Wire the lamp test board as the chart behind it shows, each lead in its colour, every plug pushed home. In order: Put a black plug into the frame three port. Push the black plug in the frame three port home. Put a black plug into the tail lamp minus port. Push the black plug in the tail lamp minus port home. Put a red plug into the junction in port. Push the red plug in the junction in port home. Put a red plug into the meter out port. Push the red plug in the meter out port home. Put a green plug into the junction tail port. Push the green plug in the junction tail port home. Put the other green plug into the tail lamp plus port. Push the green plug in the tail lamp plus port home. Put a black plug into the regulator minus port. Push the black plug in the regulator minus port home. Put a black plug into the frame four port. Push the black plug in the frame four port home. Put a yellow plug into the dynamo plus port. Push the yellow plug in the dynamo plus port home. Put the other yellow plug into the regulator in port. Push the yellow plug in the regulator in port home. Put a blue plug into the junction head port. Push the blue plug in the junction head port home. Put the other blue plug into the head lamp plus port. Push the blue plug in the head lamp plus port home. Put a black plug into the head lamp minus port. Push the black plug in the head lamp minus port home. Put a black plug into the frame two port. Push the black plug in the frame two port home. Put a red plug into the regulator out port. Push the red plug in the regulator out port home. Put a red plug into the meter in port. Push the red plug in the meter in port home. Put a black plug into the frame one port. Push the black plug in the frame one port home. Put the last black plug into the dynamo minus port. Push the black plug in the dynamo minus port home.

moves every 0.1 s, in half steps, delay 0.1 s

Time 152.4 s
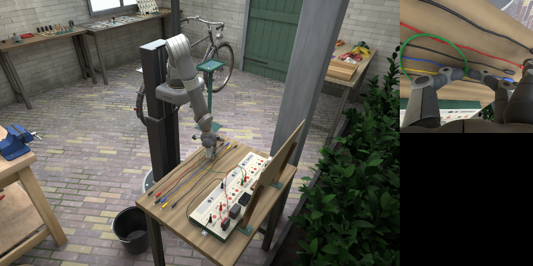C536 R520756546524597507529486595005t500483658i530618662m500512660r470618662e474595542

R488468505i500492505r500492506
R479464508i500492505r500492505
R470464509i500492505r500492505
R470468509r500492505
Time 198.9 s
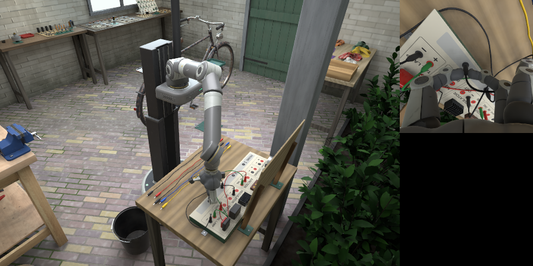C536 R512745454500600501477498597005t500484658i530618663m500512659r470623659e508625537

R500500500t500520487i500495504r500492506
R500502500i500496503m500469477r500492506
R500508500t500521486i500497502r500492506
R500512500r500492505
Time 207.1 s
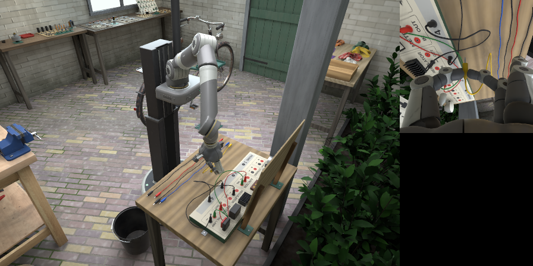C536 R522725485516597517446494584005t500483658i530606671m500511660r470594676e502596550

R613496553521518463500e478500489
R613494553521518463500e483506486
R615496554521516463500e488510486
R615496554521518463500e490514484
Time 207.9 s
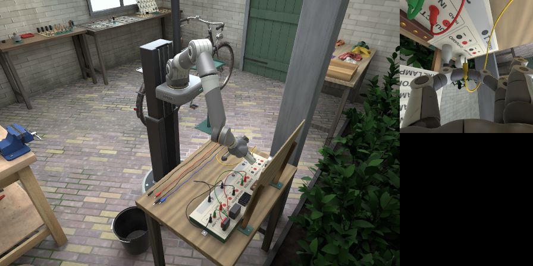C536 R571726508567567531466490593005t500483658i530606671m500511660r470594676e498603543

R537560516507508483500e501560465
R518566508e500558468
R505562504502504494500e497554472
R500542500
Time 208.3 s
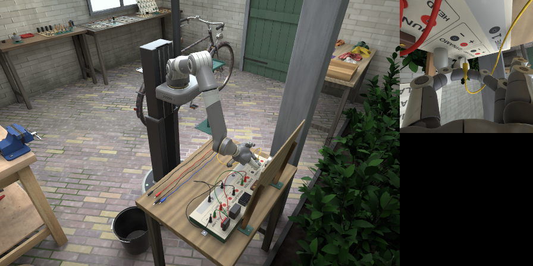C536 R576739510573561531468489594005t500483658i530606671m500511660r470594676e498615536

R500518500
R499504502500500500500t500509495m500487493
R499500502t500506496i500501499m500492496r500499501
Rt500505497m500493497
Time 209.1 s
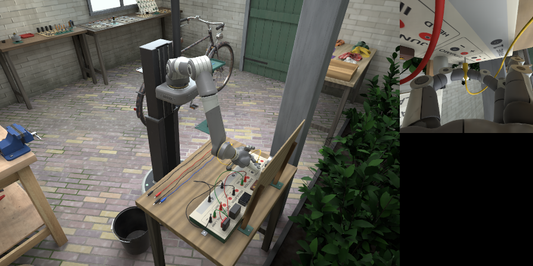C536 R576742511574560531469489594005t500483658i530603674m500511661r470594677e498617535

hold
R498506499502502494500
R496510499504502489500
R497510497m500492496r500500499
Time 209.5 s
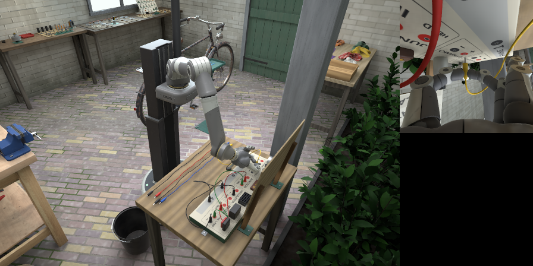C536 R576743510576557531469489594005t500483658i530603674m500511661r470595677e496620533

R499508497m500493496
R501508503
R499508502
R500504500m500492496
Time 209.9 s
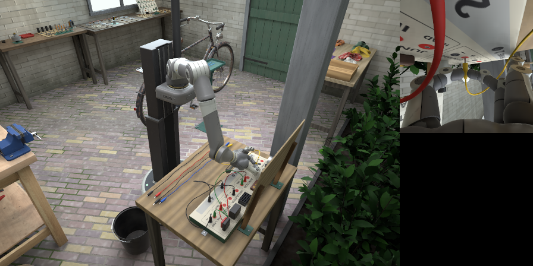C536 R576744510577556532469489594005t500483658i530603674m500511661r470595676e496621533

R500502500
hold
hold
R498502499503500497500t500507497i500506496m500489494
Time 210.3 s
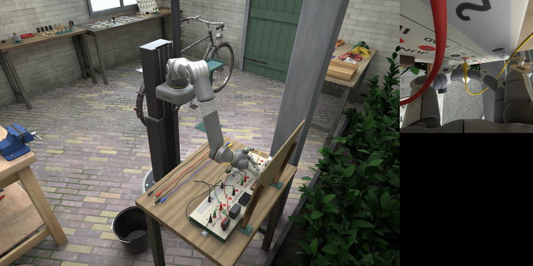C536 R575745510577556532469489594005t500483658i530603674m500511661r470595676e496622532

R497502501506500496500t500507496
R497502501507502498500t500508496m500487493
R497502503506502500500t500510495m500485491
R497504503504500499500t500511494i500504497m500483489
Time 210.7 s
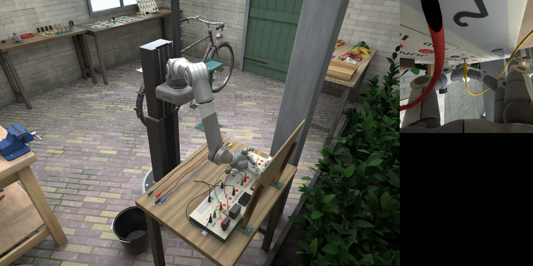C536 R575745510578553533470486594004t500483658i530604673m500511661r470595676e495624531

R497506501t500512493m500481487
R499508502t500513492m500479485
R501508503t500515491m500476483
R501508503
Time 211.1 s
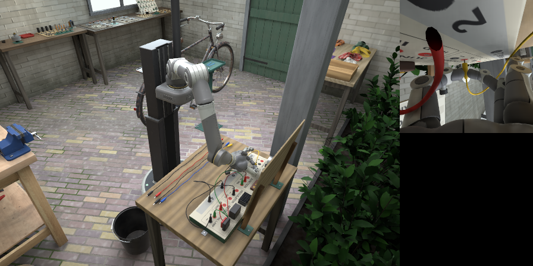C536 R575746510578552534469485594004t500484658i530602674m500511661r470595676e495625531

R499506502
R499506502
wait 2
Rm500476484
R499502502t500510494i500506497m500483488r500508497
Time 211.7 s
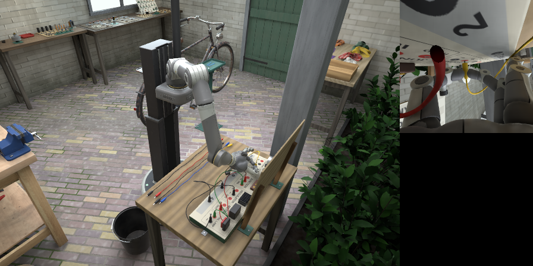C536 R575746510578552534469485594004t500484658i530602674m500512661r470595676e495626531

R500502500500500500500t500501498i500512492m500497495r500520489
R500500500499500502500t500495500i500518487m500507498r500523486
R502498501495502515500t500494501i500513490m500509499r500518488
R504494501491502529500t500494501i500508493m500510501r500514489
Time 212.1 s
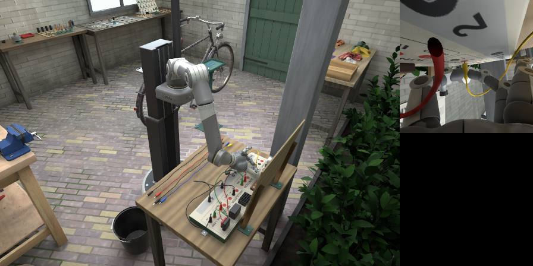C536 R575746510576556533471485594011t500481658i530617663m500516659r470617663e497623532

R505494504486502536500t500497501i500507493m500504501
R503496503486502537500t500499500
R504496501488502538500i500505496
R506496500488502538500
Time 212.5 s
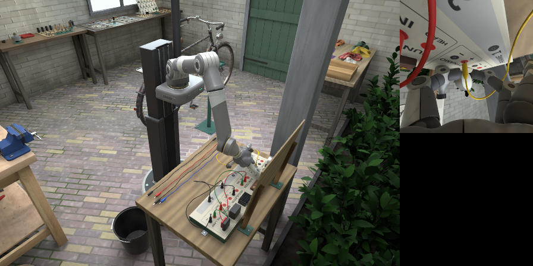C536 R575746510559577525476487596019t500478658i530624657m500520660r470625657e510611544

R506496502486504537500
R506496502486504537500
R506498502486502537500
R506500502486502537500
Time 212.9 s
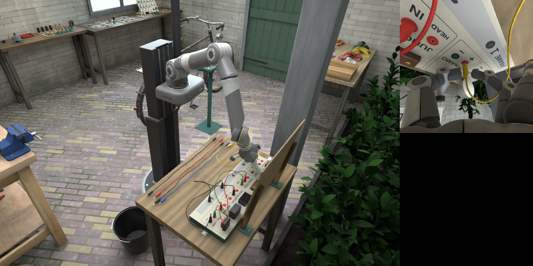C536 R576745510536592516481491598018t500478658i530625657m500520660r470625657e525607558

R506500502486502537500
R506500502486502537500
R506500502488502536500e577540582
R506500502490502532500e574552583
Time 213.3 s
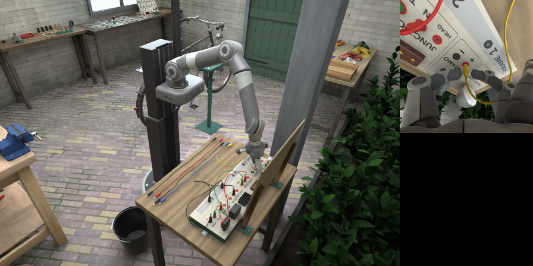C536 R576745510510599506485495599018t500478658i530625657m500520660r470625657e540612575

R506500502491502522500
R502500501494500511500e524522531
hold
hold
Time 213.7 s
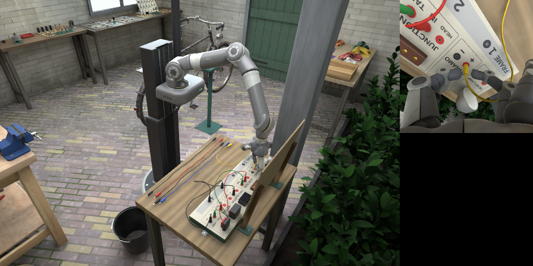C536 R576745510500600502486498599018t500478658i530625657m500520660r470625657e547617582

hold
Rt500504500m500496500
Rt500505500m500495500
Rm500495500
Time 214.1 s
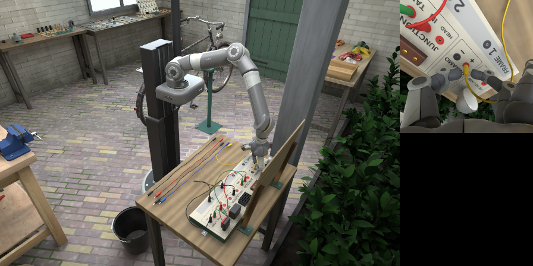C536 R576745510500600502486498599013t500480658i530625657m500517660r470625657e547617583

Rt500504500m500495500
Rt500504500m500495500
Rt500499500m500499500
Rt500506496i500496503m500488493r500496503
Rt500513491i500493506m500477484r500493506
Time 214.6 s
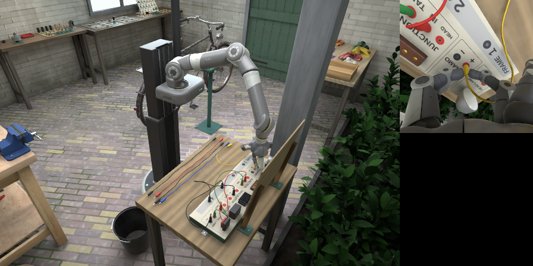C536 R576745510500600502486498599008t500483658i530625657m500514661r470625657e547617583

Rt500519487i500493506m500470477r500493506
R500500500i500492506m500472479r500492506
R500502500t500520487i500492506m500470478r500492506e508510509
R500506500i500492506r500492506e511516510
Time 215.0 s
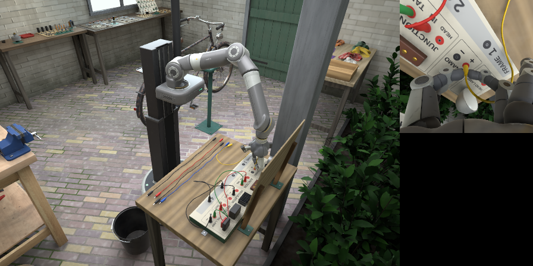C536 R576745510500600502486498599005t500484657i530616664m500512659r470616664e548618584

R500510500i500492505r500492505e510516508
R498516499i500492505r500492505e511520506
R499524502i500492505r500492505e511522506
R499528502i500492505r500492505e511524506
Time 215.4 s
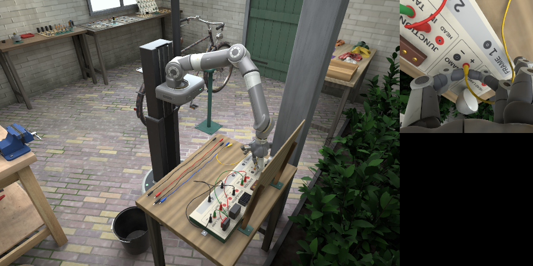C536 R576746510500600502486498599005t500484657i530606670m500513659r470606670e550621585

R497526501i500492504m500469478r500492504e510524503
R497526501e509524505
R497528501e509524505
Ri500496501r500496502e508522502
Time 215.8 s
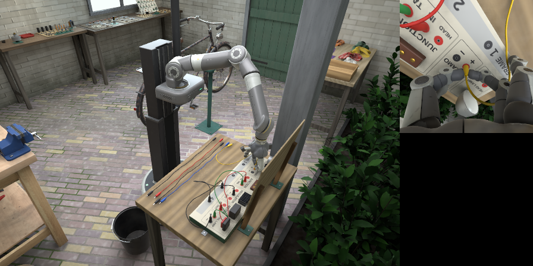C536 R576747510500600501486499599005t500484657i530598675m500513659r470598675e551623587

hold
hold
hold
hold
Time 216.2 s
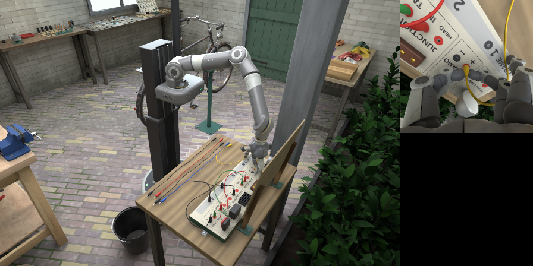C536 R576747510500600501486499599005t500484656i530594676m500513659r470594677e551624588

hold
hold
hold
R497522501t500519489i500501500m500469479r500501499
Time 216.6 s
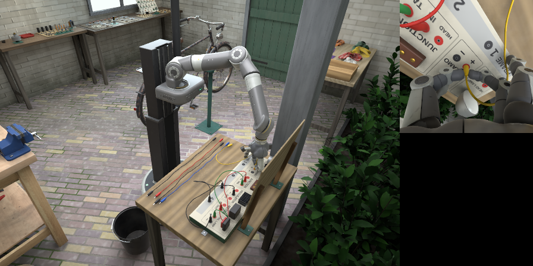C536 R576747510500600501486499599005t500484656i530594676m500513659r470594677e551624588

R497516501500500500500t500513493i500508497m500476486r500508496e506512506
R500508500t500502498i500520489m500493496r500519490e509514511
R498498499t500494501i500522487m500505501r500521488e505506510
R484480497t500493501i500519487m500508501r500516489e498488506
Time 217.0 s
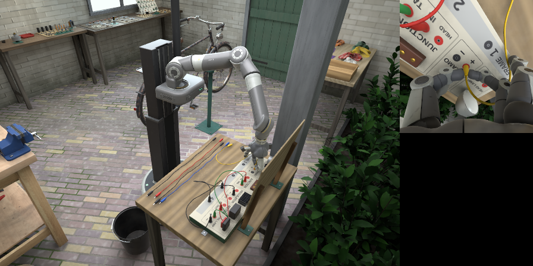C536 R576747510500600501486499599006t500484657i530607670m500513659r470607671e552625590

R470460495t500493501i500514489m500509501r500510492
R472440495501500496500t500496501m500505501r500510491
R480428502504502495500t500499500m500501500
R482420524505504491500r500505496
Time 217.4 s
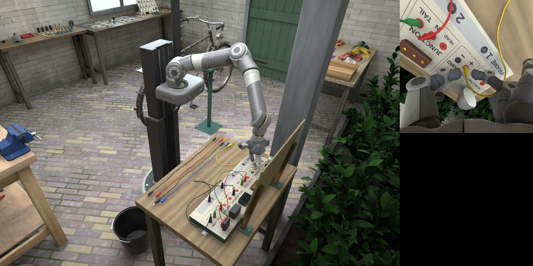C536 R572739510502600501486499599020t500478658i530623658m500521660r470620661e550618591

R477424551507506483500t500497500m500502500
R467456584511508478500
R457494606512508475500
R455514614512508475500
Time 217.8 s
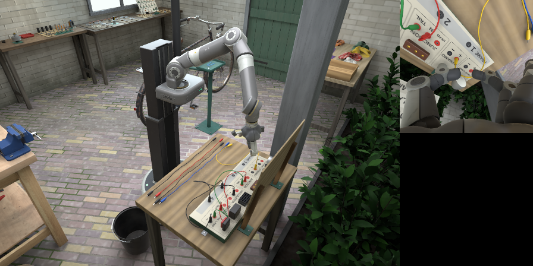C536 R567724521514599506490495599023t500476657i530624657m500522660r470625657e542600596

R454518615512508475500m500501500
R452520615514508475500
R453524611514508475500
R460534596512506477500e487494475
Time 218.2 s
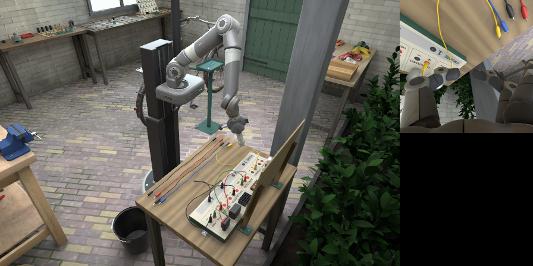C536 R556729549536592514495487599025t500474658i530624657m500523660r470625657e530584597

R468548580511506480500
R476560560510506482500
R481566544509504486500
R483566534506502487500
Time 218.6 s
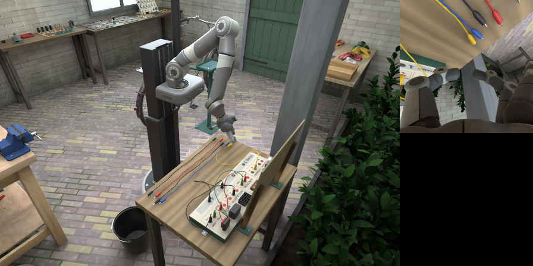C536 R550738565549586517497482598026t500474658i530624657m500523660r470625657e532589591

R487558527506502489500
R493536517
R496516507
R499504504501500498500
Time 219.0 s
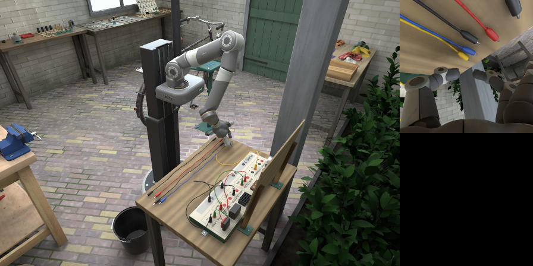C536 R547750571555581519498478598026t500474658i530624657m500523660r470625657e539602582

hold
hold
R496520499
R494540500499502502500
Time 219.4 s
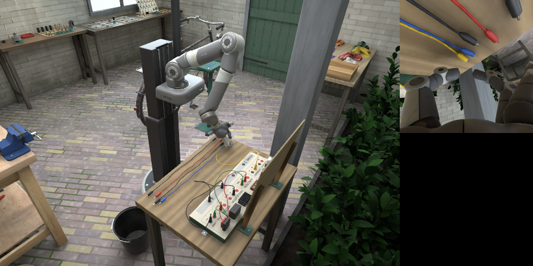C536 R547750571556581519498478598026t500474658i530624657m500523660r470625657e539604580

R496544501
R500534500
R499518502
hold
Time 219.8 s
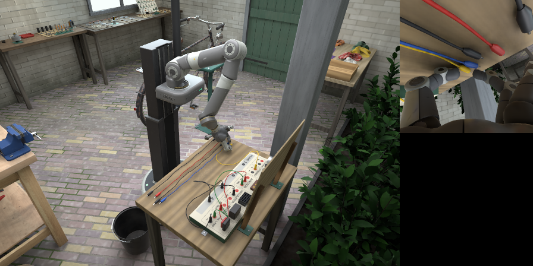C536 R547758571555581519499478598025t500475657i530624657m500524660r470625657e542611578

R499506502t500505501m500495500
hold
hold
Rt500504500m500496500
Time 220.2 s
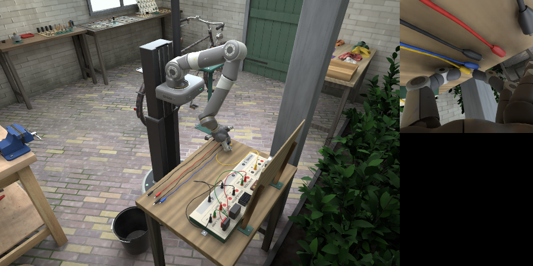C536 R547758571555581518499479598019t500478658i530624657m500520659r470625657e542611578

R499506502m500496501
Rt500503500m500496501
Rt500503500m500496500
Rt500504500m500499500
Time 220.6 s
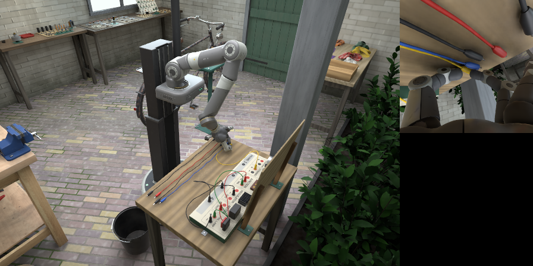C536 R547758571555581518499479598012t500481658i530624657m500516660r470625657e542611578

Rt500500499i500500501m500497499
Rt500501499i500496504m500496498r500497502
R499498502t500501499i500493506m500494498r500496504
R497488501i500495504m500496498r500495504
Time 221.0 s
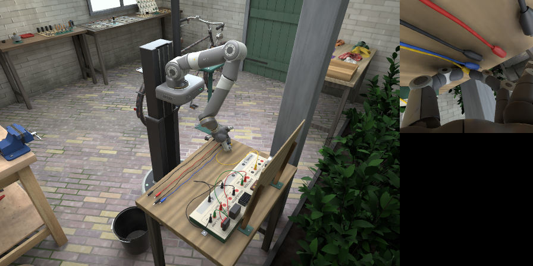C536 R547759571555581518499479598010t500481657i530623658m500514659r470623658e542611578

R493474496t500502499m500497499r500493505
R483466488t500504499i500500499m500498500r500494505
R476464484i500499501m500497500r500492506
R476464482t500504499i500497502m500496499r500492505
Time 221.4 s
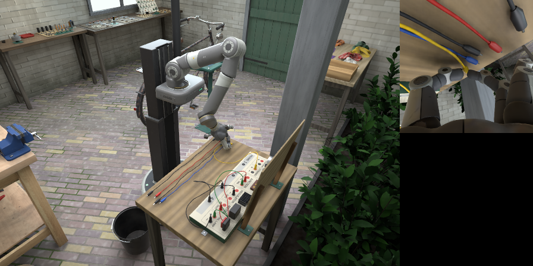C536 R544753570555581519499479598006t500483657i530614666m500512659r470616664e538605578

R480472485i500497502m500494498r500492505
R488484492t500504498i500496502r500492505
Ri500495503r500492505
Rt500505498i500494504m500494497r500492505
